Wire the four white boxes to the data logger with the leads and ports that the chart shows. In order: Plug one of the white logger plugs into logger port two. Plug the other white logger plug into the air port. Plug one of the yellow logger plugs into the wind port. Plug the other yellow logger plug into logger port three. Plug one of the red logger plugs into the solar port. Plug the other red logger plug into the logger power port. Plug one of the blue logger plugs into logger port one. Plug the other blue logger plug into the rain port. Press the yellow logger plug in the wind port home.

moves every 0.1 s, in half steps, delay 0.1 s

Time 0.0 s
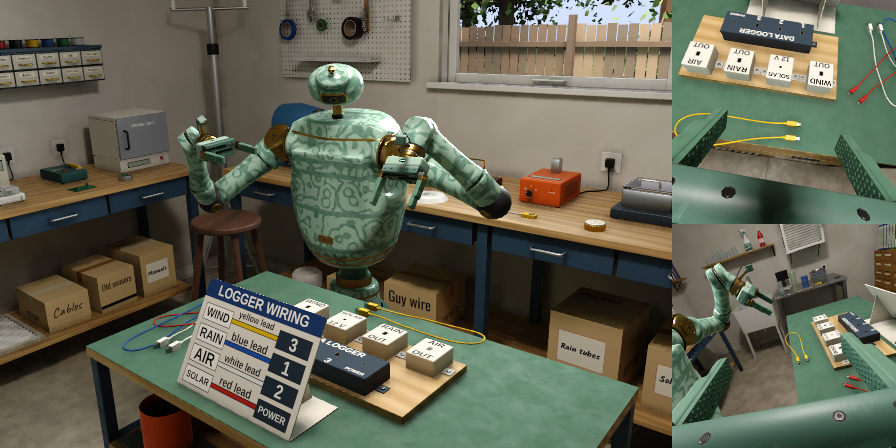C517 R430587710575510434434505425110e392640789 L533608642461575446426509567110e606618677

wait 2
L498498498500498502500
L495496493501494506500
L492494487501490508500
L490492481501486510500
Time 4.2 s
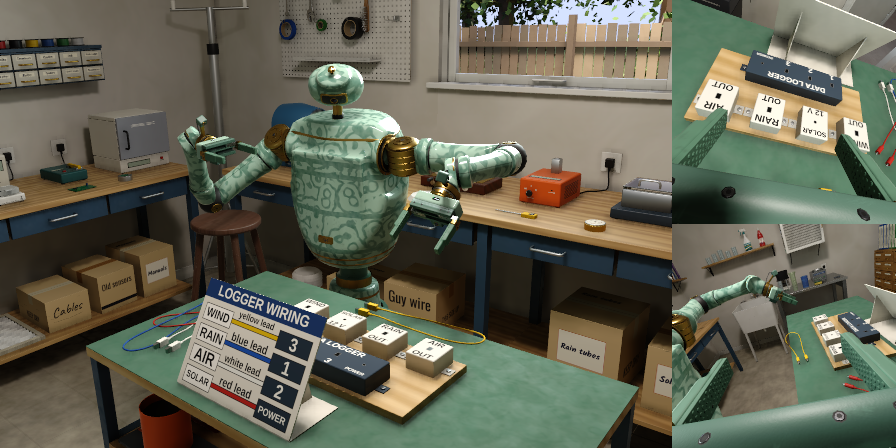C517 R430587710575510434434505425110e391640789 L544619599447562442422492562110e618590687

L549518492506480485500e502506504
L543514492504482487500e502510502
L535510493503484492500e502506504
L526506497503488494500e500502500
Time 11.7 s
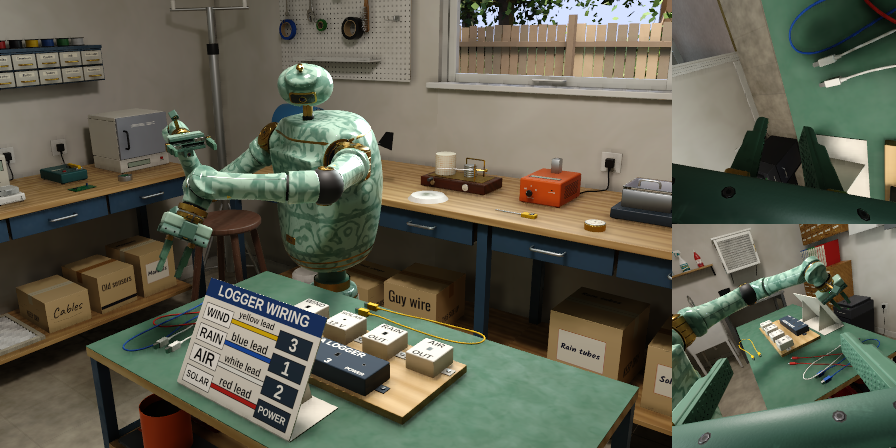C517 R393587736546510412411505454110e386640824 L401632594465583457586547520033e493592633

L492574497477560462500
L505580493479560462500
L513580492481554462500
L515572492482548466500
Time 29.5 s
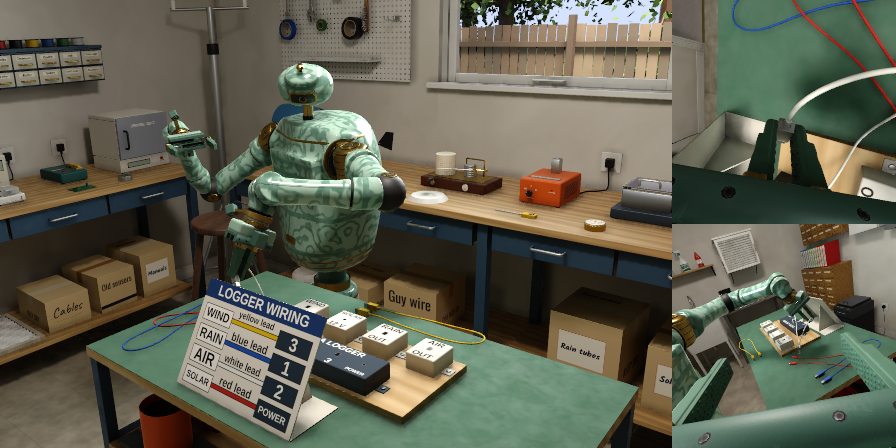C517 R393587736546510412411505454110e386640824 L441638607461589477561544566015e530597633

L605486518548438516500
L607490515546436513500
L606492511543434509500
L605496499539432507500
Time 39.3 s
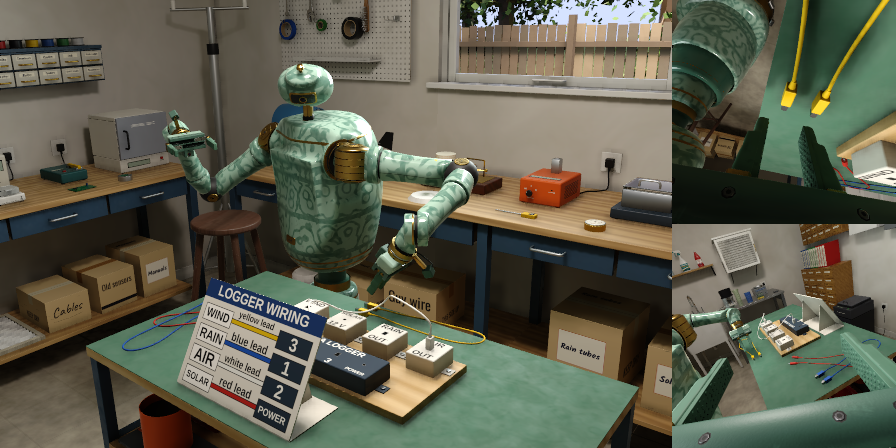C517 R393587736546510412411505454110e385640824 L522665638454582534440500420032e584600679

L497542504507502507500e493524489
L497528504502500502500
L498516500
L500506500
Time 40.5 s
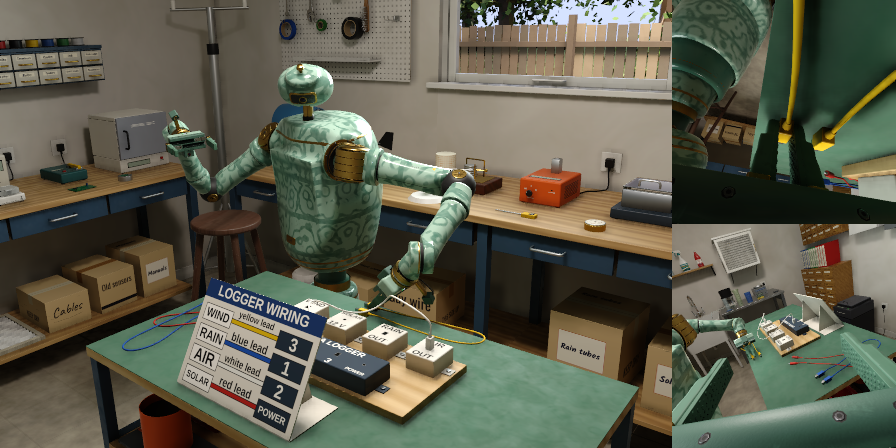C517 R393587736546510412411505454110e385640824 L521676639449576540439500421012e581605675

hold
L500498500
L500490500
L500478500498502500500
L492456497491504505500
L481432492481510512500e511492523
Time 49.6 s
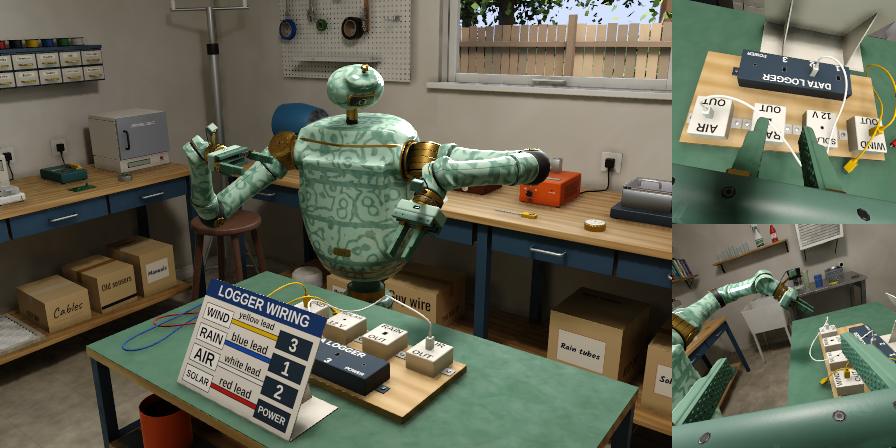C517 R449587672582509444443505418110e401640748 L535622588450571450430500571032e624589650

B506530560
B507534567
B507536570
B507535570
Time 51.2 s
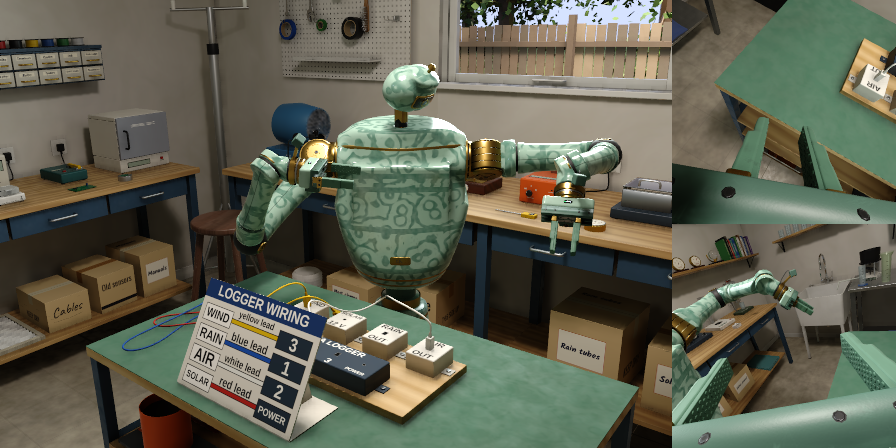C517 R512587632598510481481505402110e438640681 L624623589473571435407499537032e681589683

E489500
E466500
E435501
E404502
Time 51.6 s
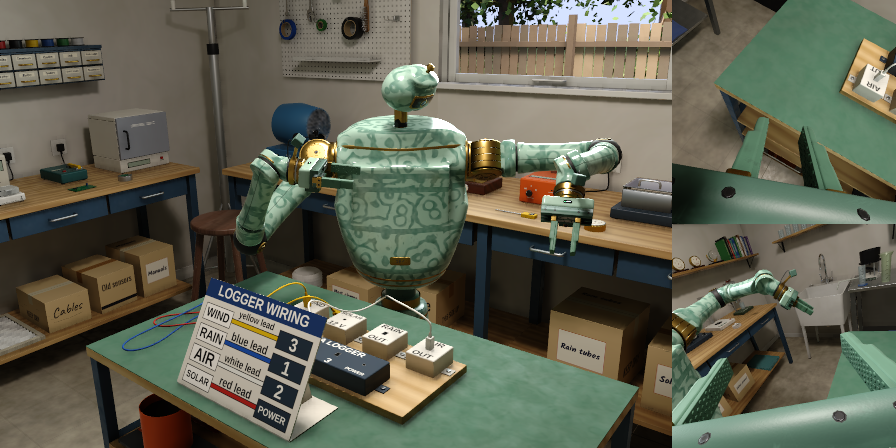C517 R512587632598510481481505402110e438640681 L624623589473571435407499537032e681589683

E376503
E356504
E345504
E343504
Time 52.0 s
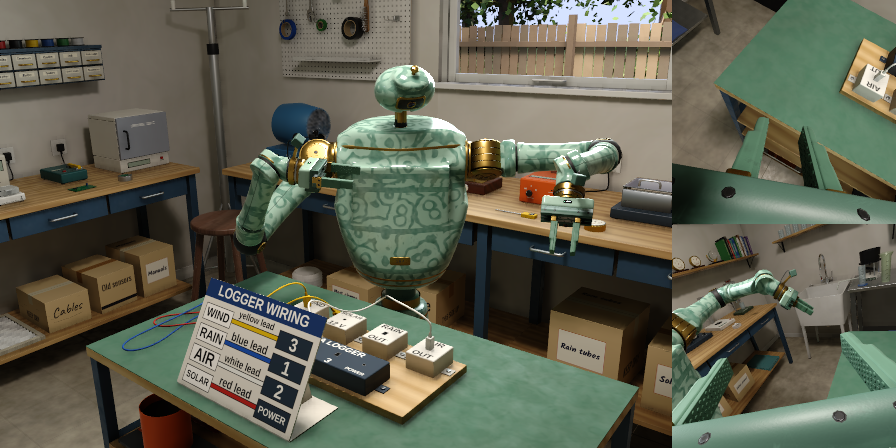C517 R512587632598510481481505402110e438640681 L624623589473571435407499537032e681589683

E352503
E370503
E397502
E430502
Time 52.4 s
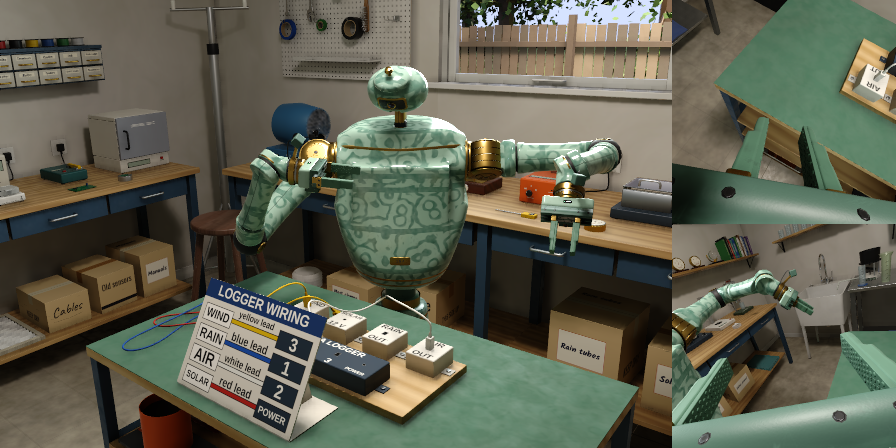C517 R512587632598510481481505402110e438640681 L624623589473571435407499537032e681589683

hold
hold
hold
hold
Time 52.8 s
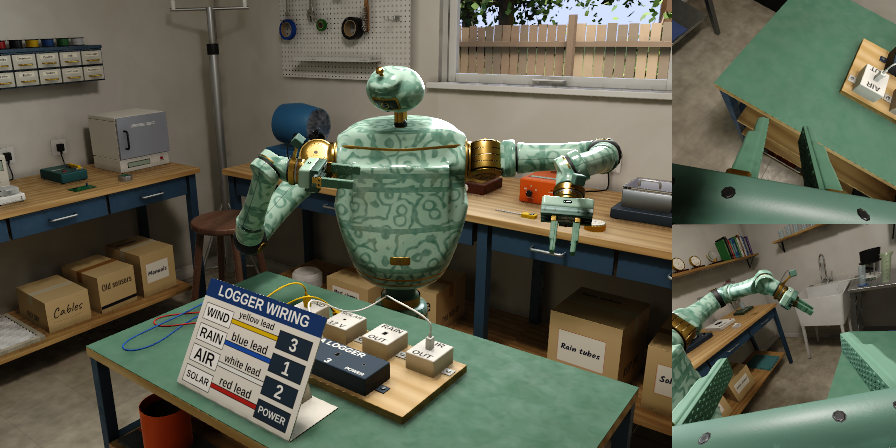C517 R512587632598510481481505402110e438640681 L624623589473571435407499537032e681589683

hold
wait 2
R497510500507506502493
R494526499518512507473
R489550495534522512500
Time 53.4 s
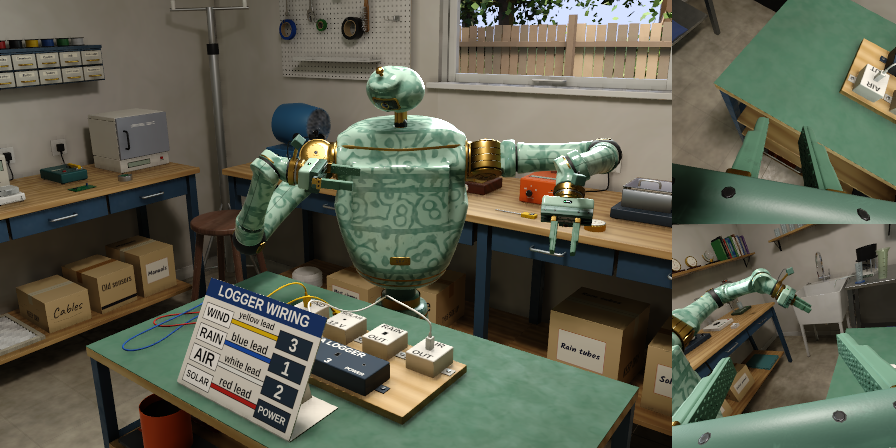C517 R511589632597512479478509403088e437640681 L624623589473571435407499537032e681589683

R486572491549532516476
R479586488559540519500
R476594488563542521482e468484531
R474598485563546521500e475484521
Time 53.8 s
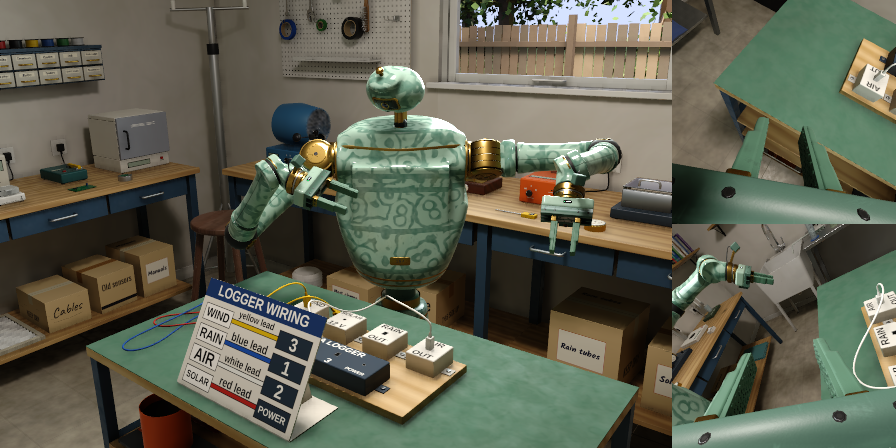C517 R507605630587533464453539421045e430639690 L624623589473571435407499537032e681589683

R473600480561550519489e481482514
R471602481559554519500e485484511
R471602487553558518500e494492505
R471604491549564516500
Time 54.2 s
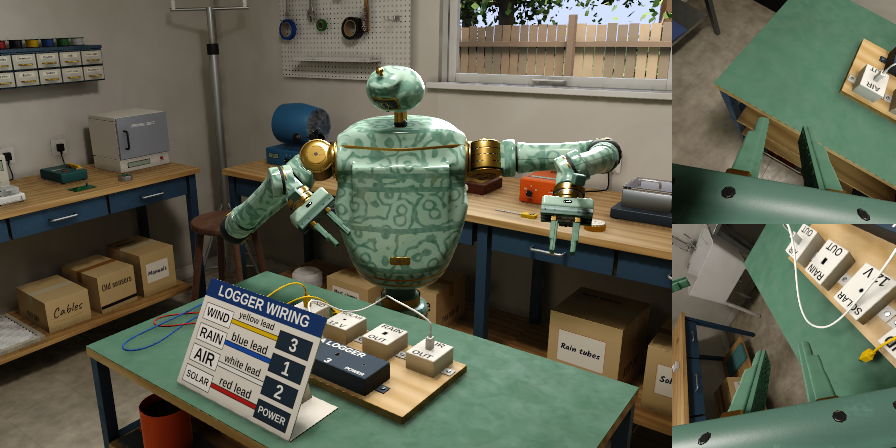C517 R501627626565562456425557467030e426636693 L624623589473571435407499537032e681588683

R473604497543566515500
R475596506539564516500
R478586514535560514497
R485564516524544509497e498492491
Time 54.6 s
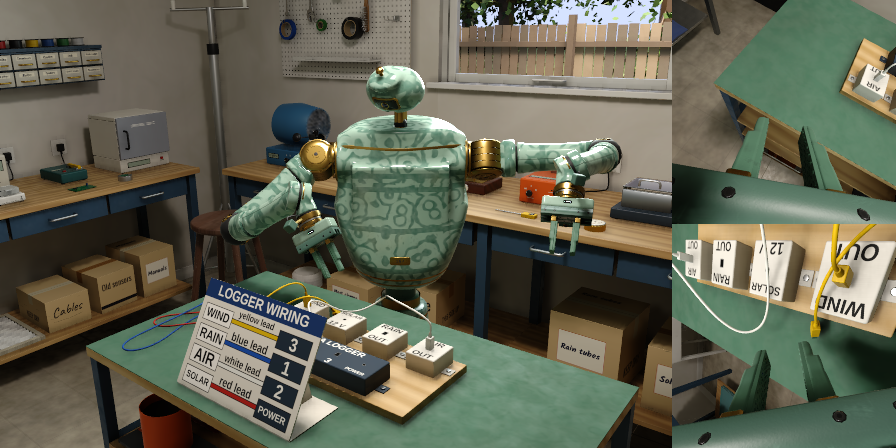C517 R496649626536581455417550524029e427637694 L624623589473571435407499537032e681589683

R491540514515528507500e491482494
R494516509e492486496
hold
R500500503
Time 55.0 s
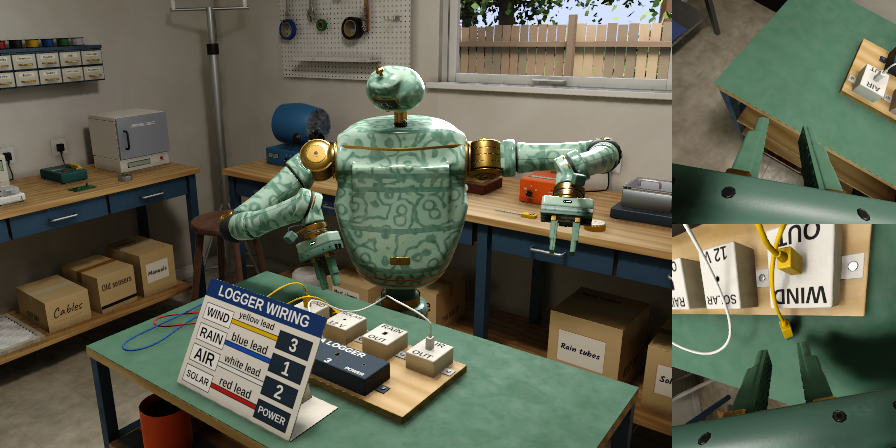C517 R494657628525587457421544543027e426635693 L624623589473571435407499537032e681588683

R500498500500500500500
R500500500500500500497
R503510498
R506522491500502500500e503502498
R509540481502506499500e506504495
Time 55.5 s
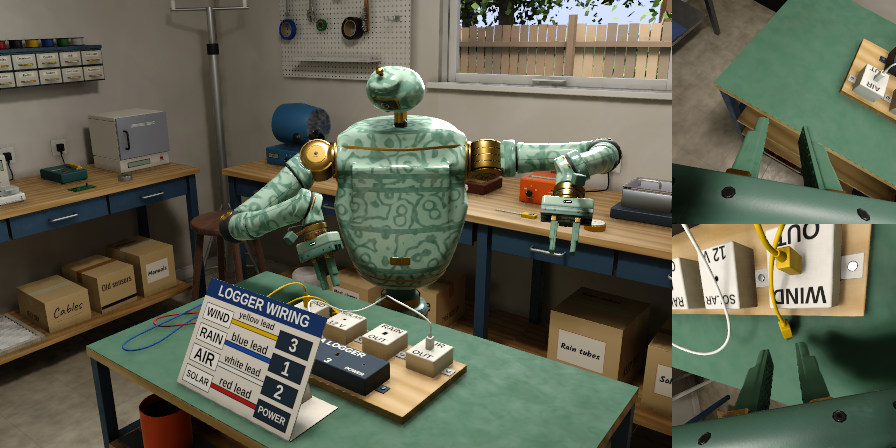C517 R494658628525587457421544543024e426636693 L624623589473571435407499537032e681589683

R511552475502506499500
R512550476500504500500
R511542482e514514495
R506528488e504502495
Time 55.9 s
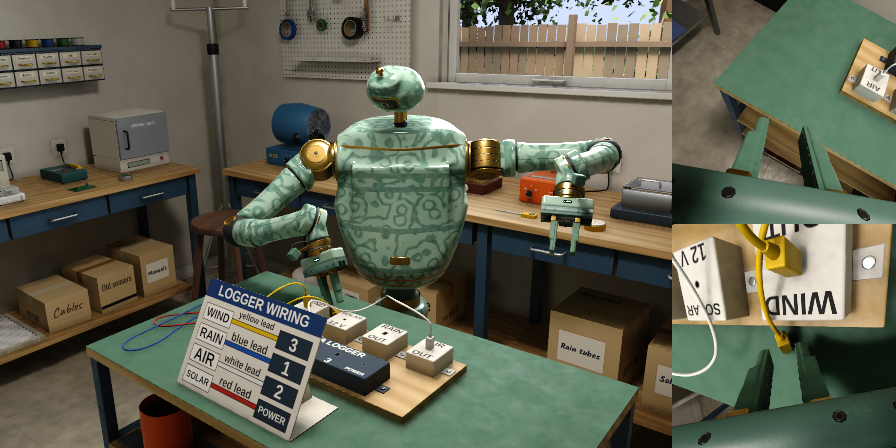C517 R496668623524587457423544546024e429639691 L624623589473571435407499537032e681588683

R504514492e499498496
Re499498498
R500500500
hold
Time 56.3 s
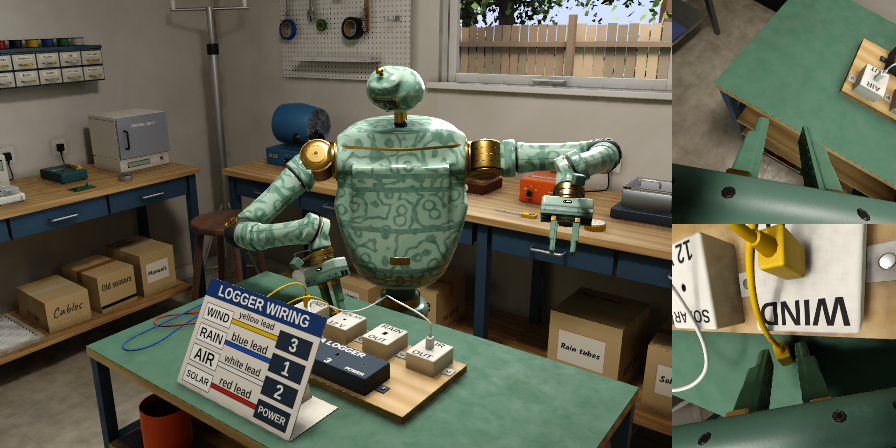C517 R497672621524587457423544546024e430639690 L624623589473571435407499537032e681589683

hold
R502500499500502500500
R502502499500502500497
hold
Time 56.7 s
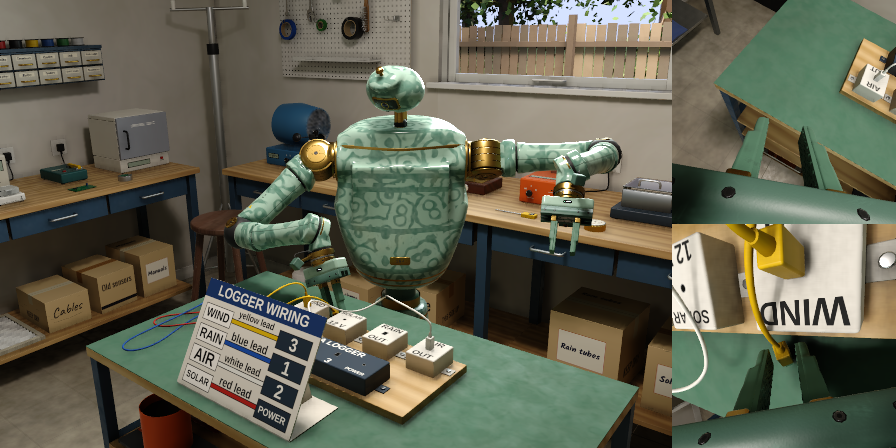C517 R497672621523587456423544547023e430639690 L624623589473571435407499537032e681588683

R501500502500500500479
hold
hold
hold
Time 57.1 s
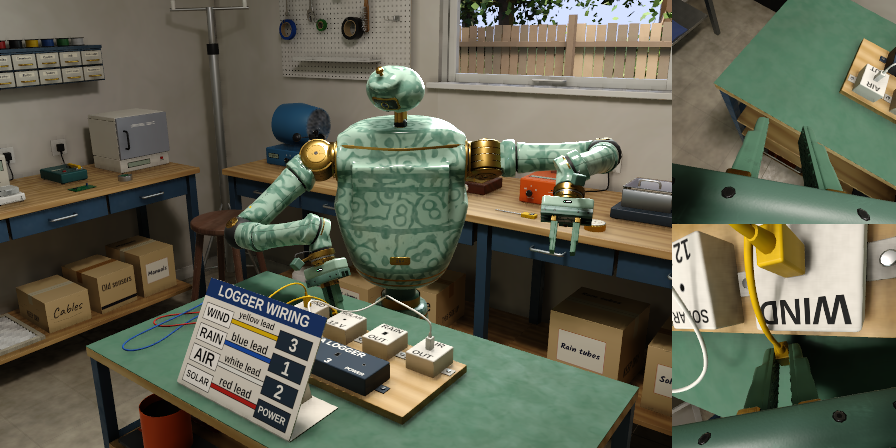C517 R498672621523587456423544547012e430639690 L624623589473571435407499537032e681588683

R500498500
R500490500
R500480500
R499456498498502501500
R499432498499502506500e488456464
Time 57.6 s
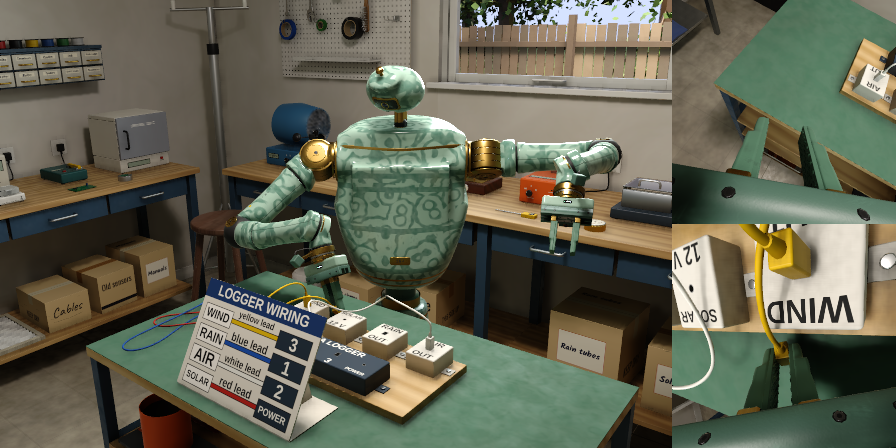C517 R497669621523587456423544547012e430638690 L624623589473571435407499537032e681589683

R498406494498504511500e485416439
R496388488496506518500e488388427
R495382476494508522500e503376423
R498388460495510524500e519368424
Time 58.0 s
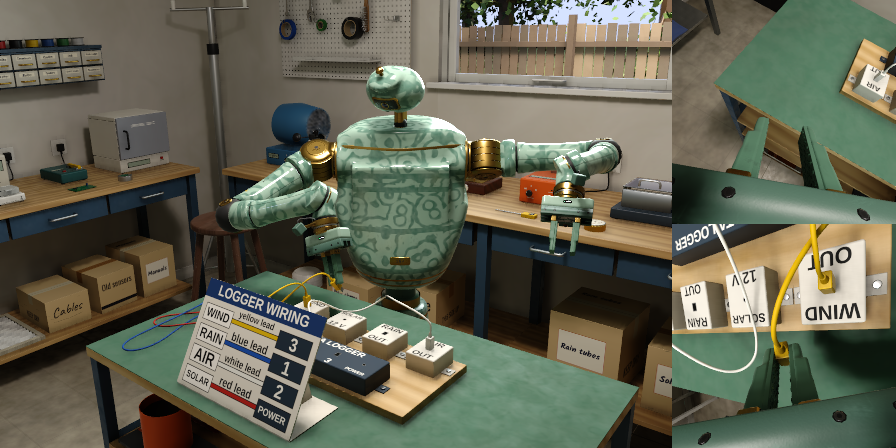C517 R497648619513587453421538549012e427622678 L624623589473571435407499537032e681589683

R500410428493510525500e535370430
R501434400492510526500e553386437
R502458384493510525500e569404442
R504476378492510523500e578422448
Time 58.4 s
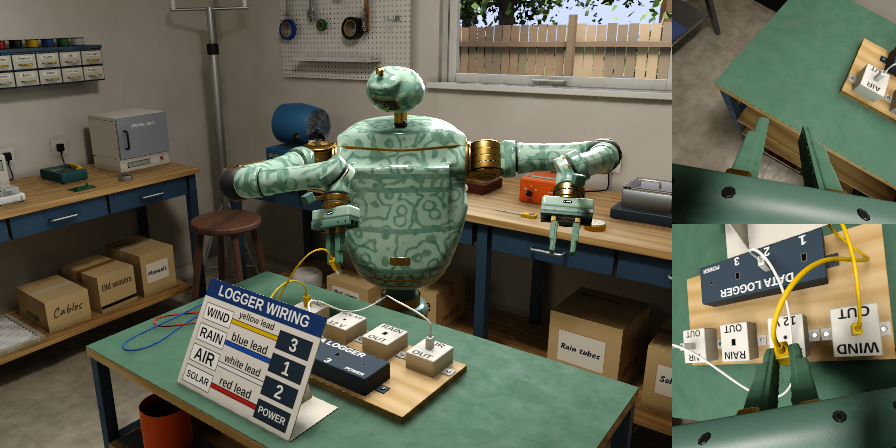C517 R497631601493586449419525554012e434596663 L624623589473571435407499537032e681589683

R506490376491510522500e586442452
R504500378491508522500e593462454
R504510380491508522500e600486457
R506520386492508523500e610502461
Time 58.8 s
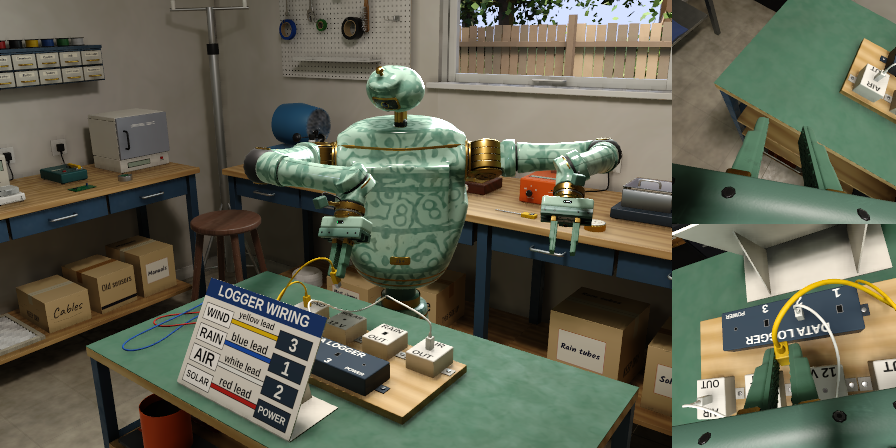C517 R497629575474581447420513559012e453582652 L624623589474571435407499537032e681588683

R505540402492508523500e611526466
R505562422491506522500e603546474
R502578452493506518500e579552486
R501578477495504514500e555548494
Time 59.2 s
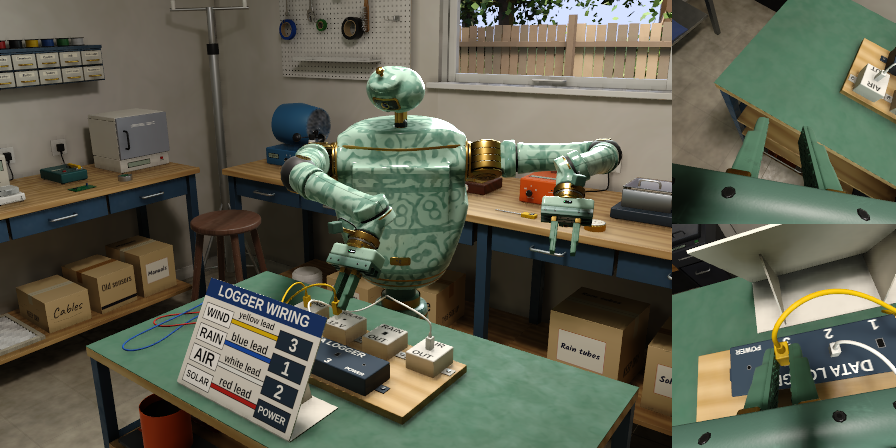C517 R497639555458573446423503564012e476587644 L624623589473571435407499537032e681589683

R501564494496502508500
R502542499498500504500
R500522500
hold
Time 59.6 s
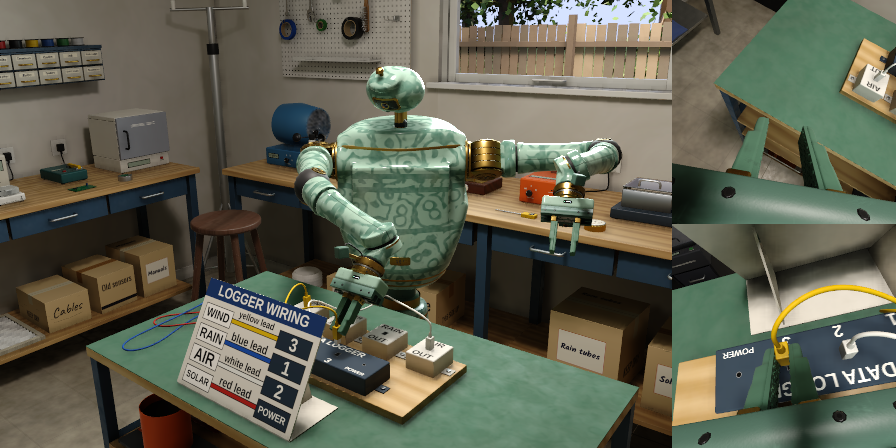C517 R497650553453569445424500565012e484595643 L624623589473571435407499537032e681589683

R502502503500500500500
hold
R501502502
R499508498
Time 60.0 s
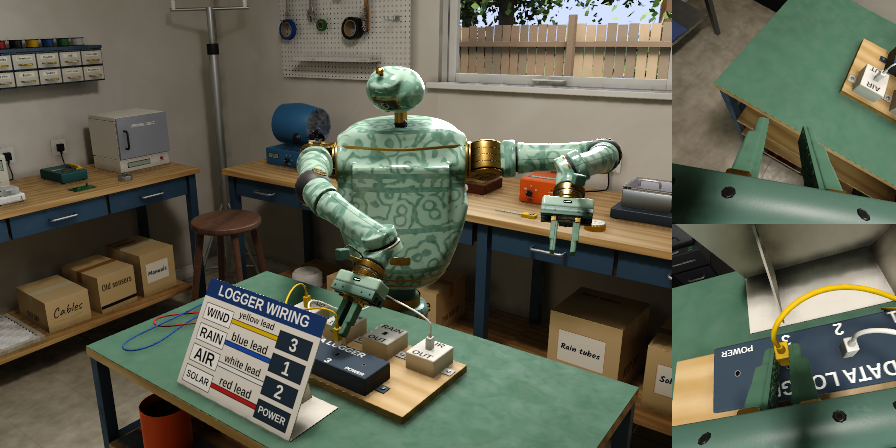C517 R497650554453569445424500565012e485595643 L624623589473571435407499537032e681589683

R497514500
R497520500
R497524500
R500524500
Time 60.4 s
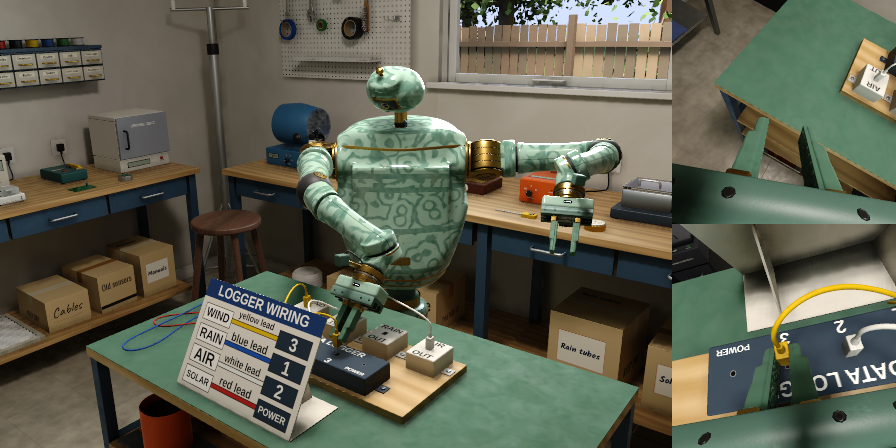C517 R496654553453570446424500565012e485597643 L624623589473571435407499537032e681589683

R500520500498500501500
R500522500
R500526500
R500526500e510508500
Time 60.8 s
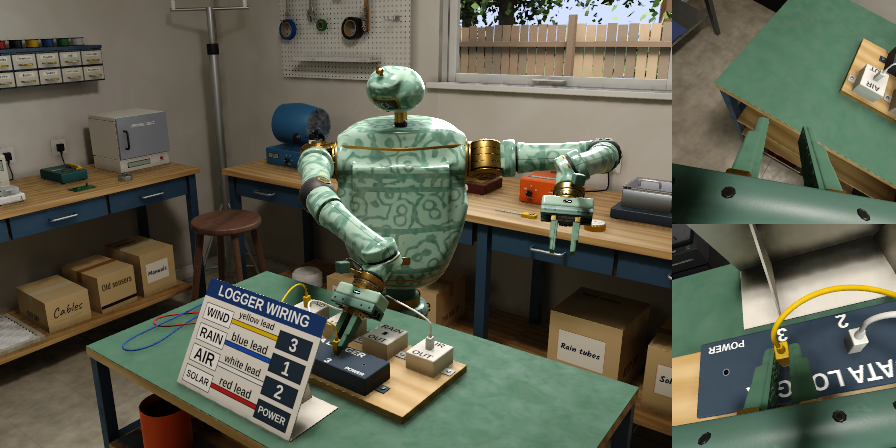C517 R496657553452568445425500566012e487601643 L624622589473571434407499537032e681589683

R500528500
hold
hold
R500514500505500496500
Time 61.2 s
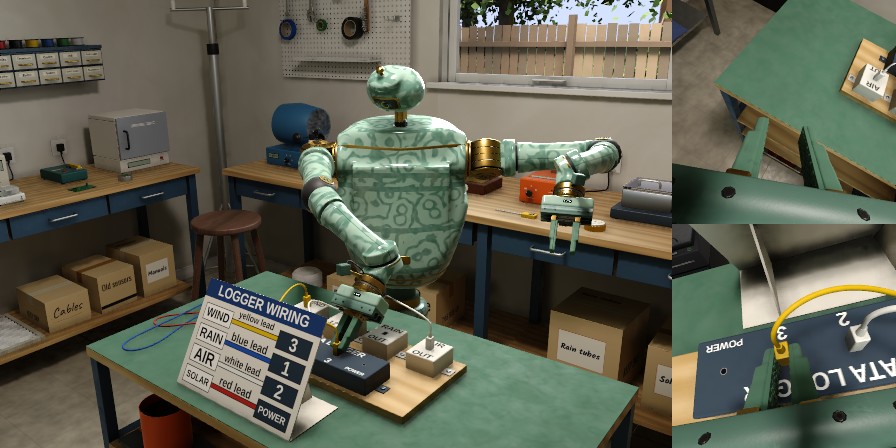C517 R496658553452567444424500566012e488601643 L624622589473571434407499537032e681588683

R500508500
hold
R500506500
hold
hold
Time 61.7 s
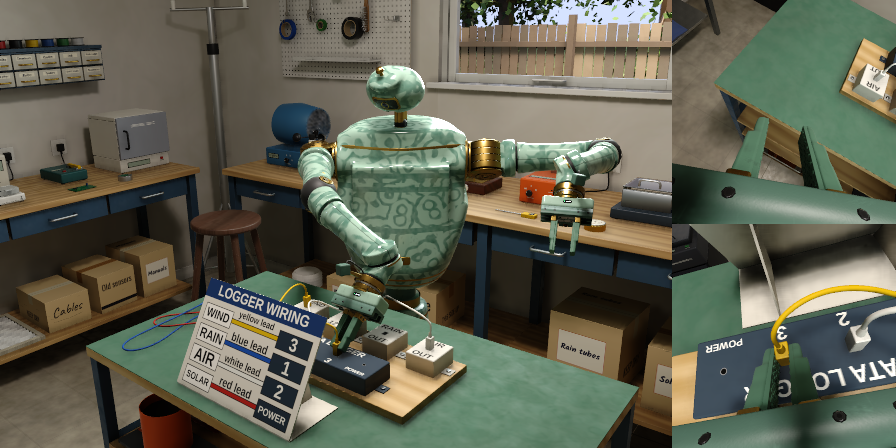C517 R496658553452568445425500566012e488600643 L624623589473571435407499537032e681589683

R500502500
R500498500
hold
R500498500500500500520
hold
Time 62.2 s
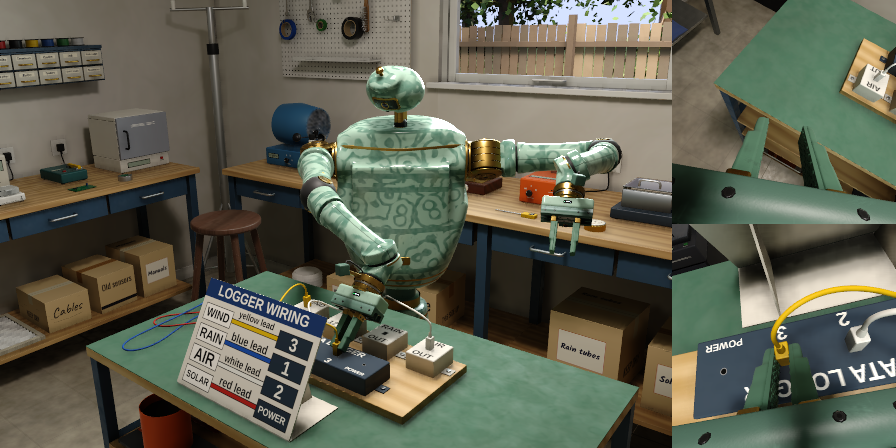C517 R496658553452569446425500566012e488600643 L624623589473571435407499537032e681589683

hold
hold
R500498503
R503492508
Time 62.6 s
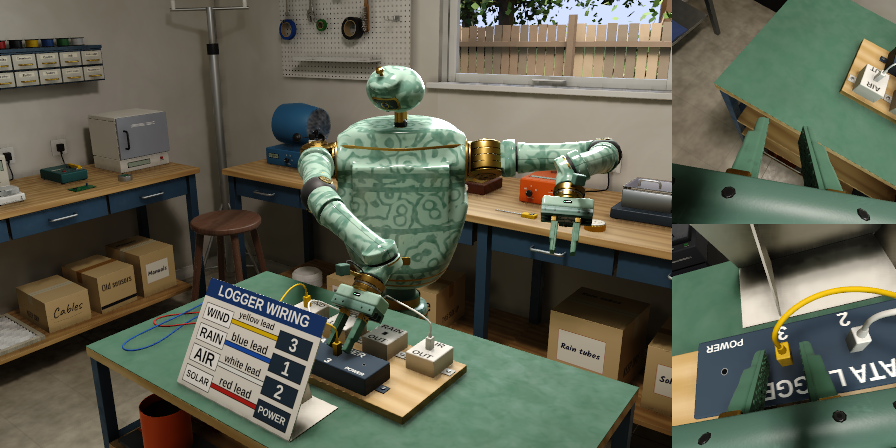C517 R496658553452569445425500566032e488600643 L624623589473571435407499537032e681588683

R508484511
R515470521
R521456529500500497500
R517438530502504489500
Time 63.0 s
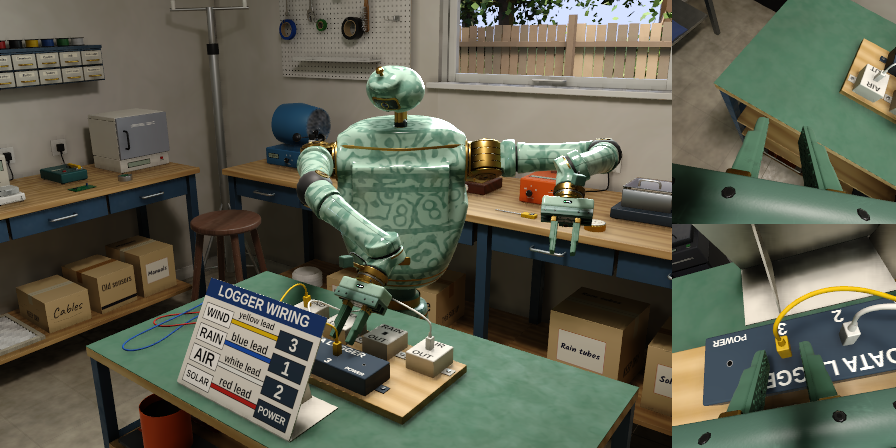C517 R499654556453569445424500565032e486596643 L624623589473571435407499537032e681588683

R505428531502508479500
R479432550507514465500
R456444575511520455500
R439462592516524451500
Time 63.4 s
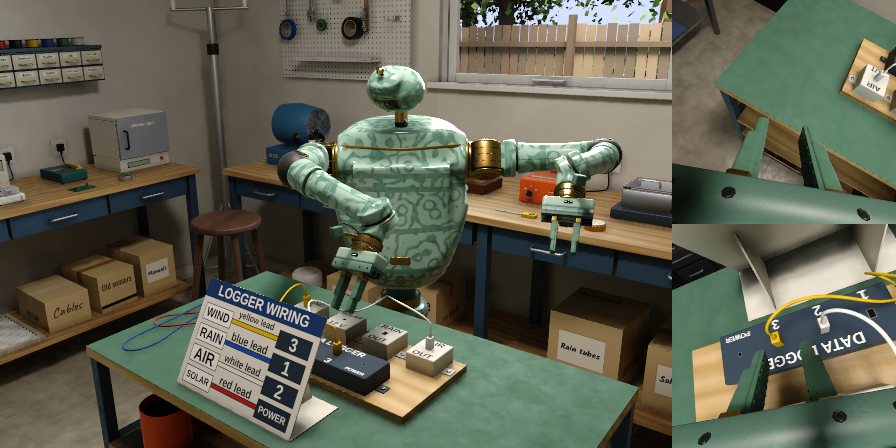C517 R498640565463578450431513571032e474584645 L624623589473571435407499537032e681588683

R433482601517526453500
R431494603518526454500
R431500605518526454500
R431500605520526456500
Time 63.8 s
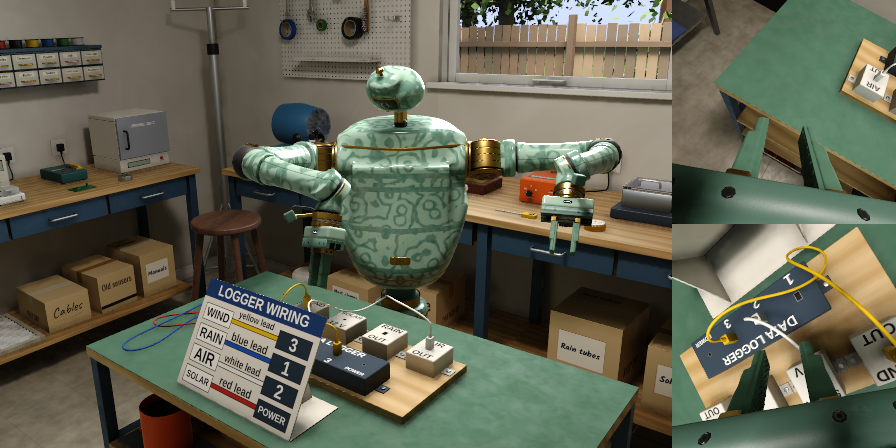C517 R484637587486592464452525584032e445581656 L624623589473571435407499537032e681589683

R430500604520524456500
R433504601520524456500
R435506600520524456500
R439514597522524456500
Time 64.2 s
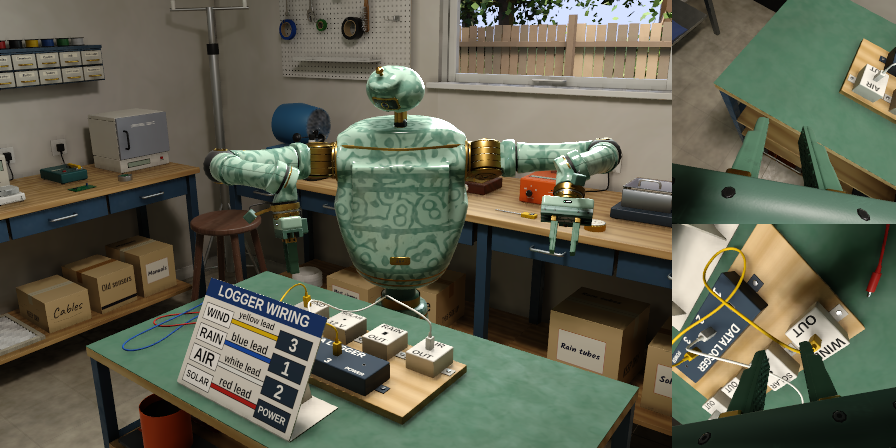C517 R470637609512596476477526594032e422587677 L624623589473571435407499537032e681589683

R443526591522524456500
R452548577525524459500
R465566560524522462500
R480576540525518469500
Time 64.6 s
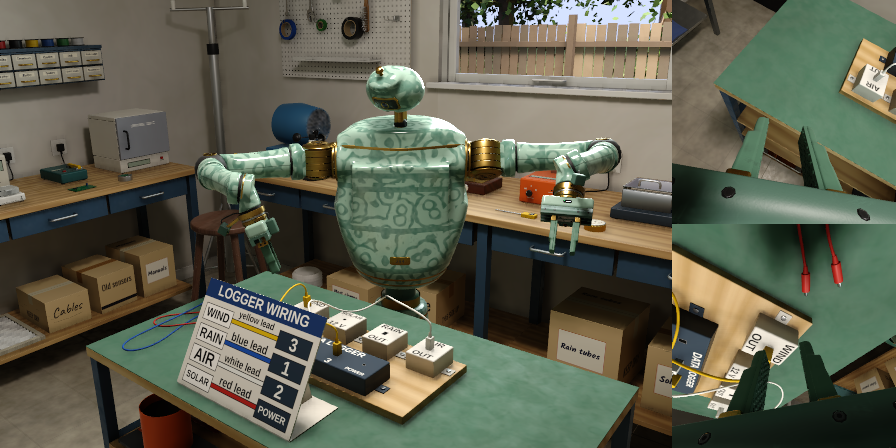C517 R459645627538592486500515599032e411594700 L624622589473571435407499537032e681588683

R489574523521514477500
R495556511515510487500e500510500
R498534507508506491500e500500497
R498514504e500500497
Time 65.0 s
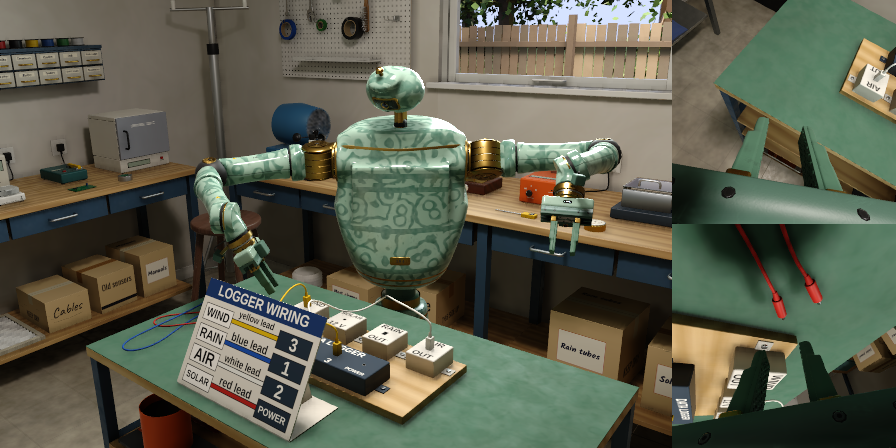C517 R457659631550586494511501599032e410599704 L624623589473571435407499537032e681589683

R500504503
hold
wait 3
R502498499
hold
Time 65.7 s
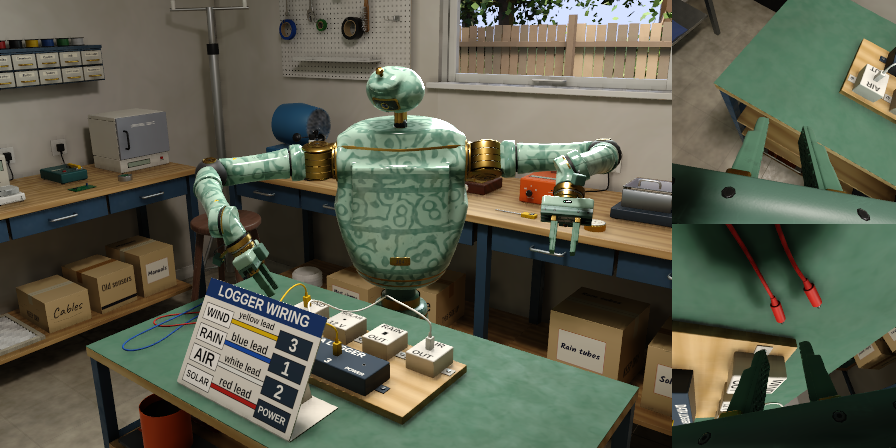C517 R457660632551586494511500599032e410599703 L624623589473571435407499537032e681589683

hold
hold
R501510502499500496500
R501522502498498491500
R501540502498496484500
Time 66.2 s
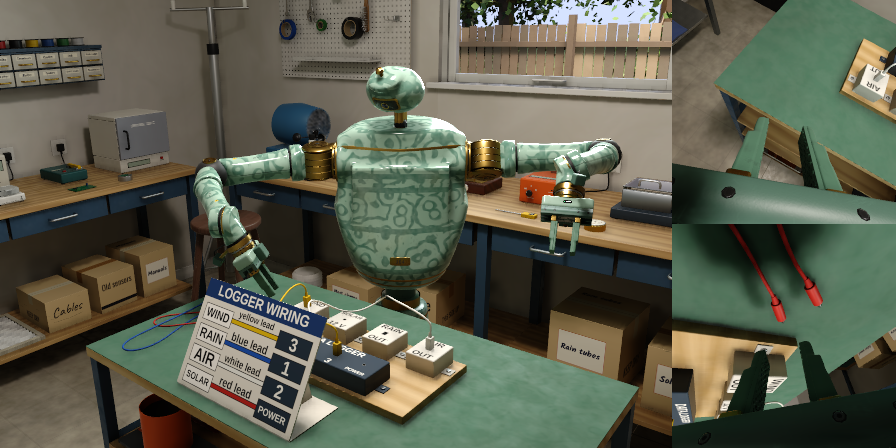C517 R457661632552585494511500599032e410599703 L624623589473571435407499537032e681589683

R500552500499496478500
R503552500500498483500
R506542501498498491500
R506528501
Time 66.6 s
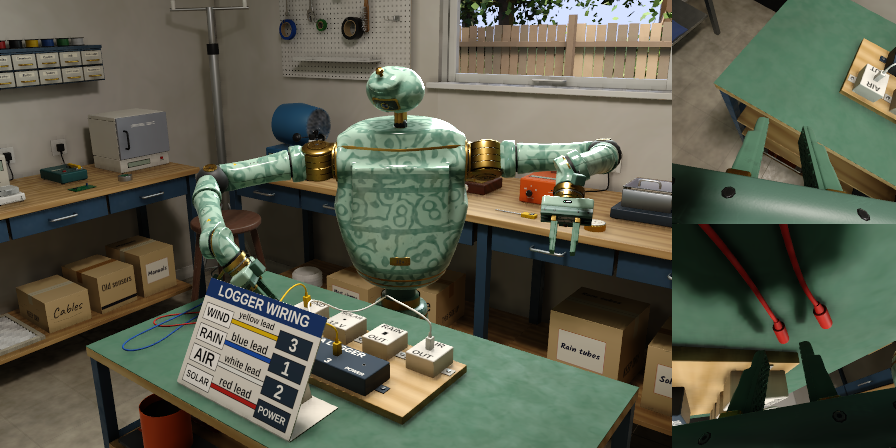C517 R458671632563578495508499600032e411603701 L624623589473571435407499537032e681589683

R503516500499500498500
hold
hold
hold
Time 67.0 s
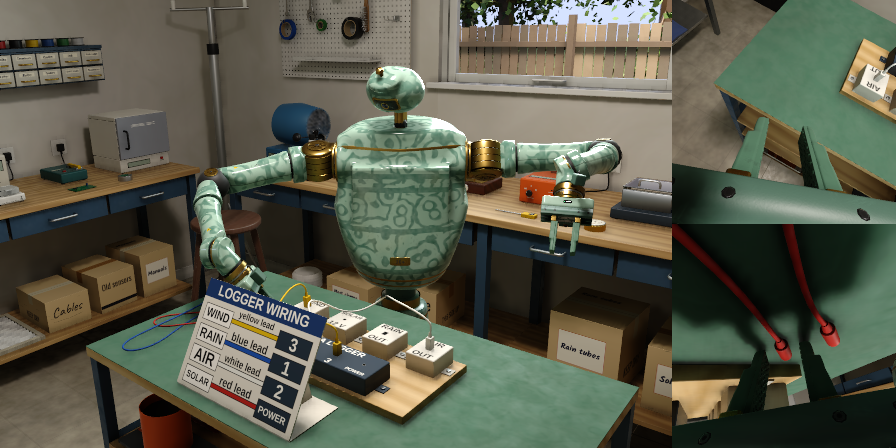C517 R458676632564576495508500600032e412605700 L624623589473571435407499537032e681589683

R500502503500500500490
R500506503500500500489
hold
R500500500500500500479
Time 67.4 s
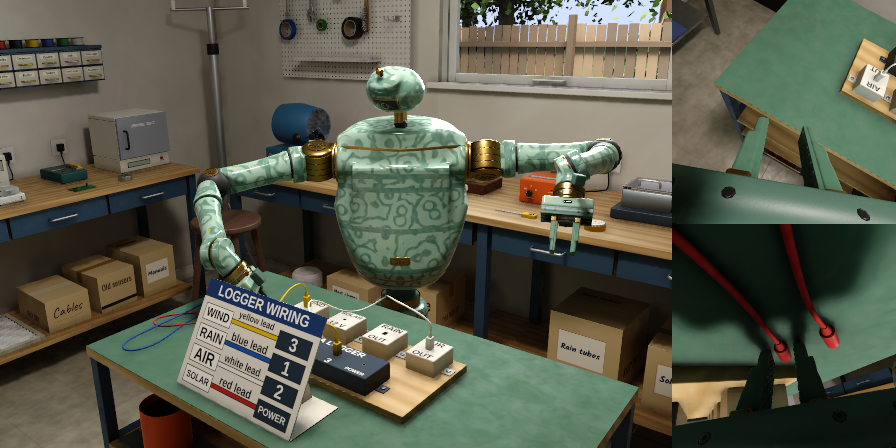C517 R458676632564576495508500600021e412605700 L624623589473571435407499537032e681589683

hold
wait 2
R501498502
R501490502
R500478500500500503500
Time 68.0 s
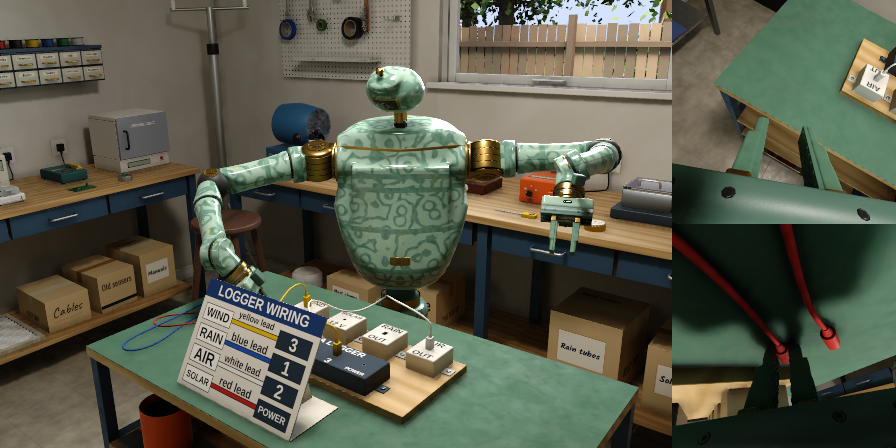C517 R458676632564576495508500600011e412605700 L624623589473571435407499537032e681589683

R500456500496500505500
R500434500491496512500
R499408496482490526500
R503392490472486540500
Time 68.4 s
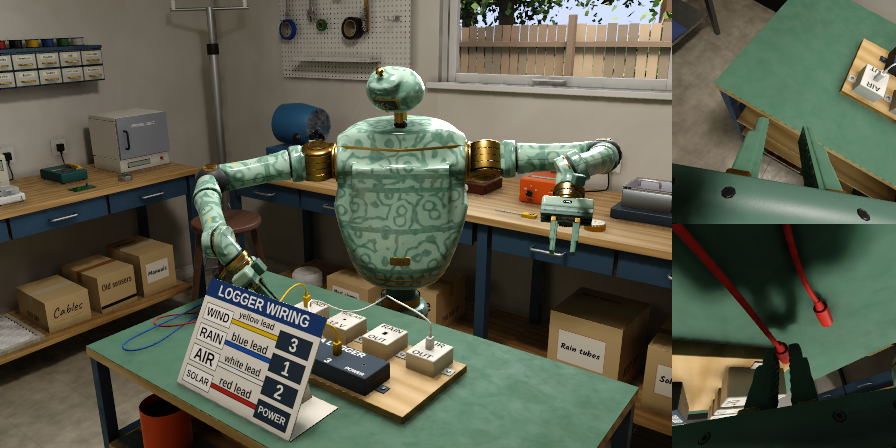C517 R458667632561579493507504600011e411602703 L624623589473571435407499537032e681589683

R516392481468484551500
R531402468467480559500
R552424452470478564500
R569448439474478566500e551450376
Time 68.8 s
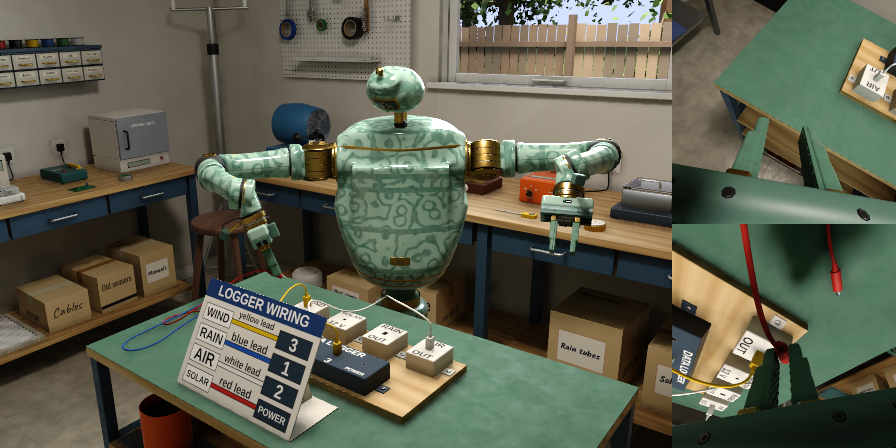C517 R461645627531593479490525596011e410595702 L624622589473571435407499537032e681589683

R584470431479478565500
R591484431480480564500
R594494431483480562500
R592500433485480561500
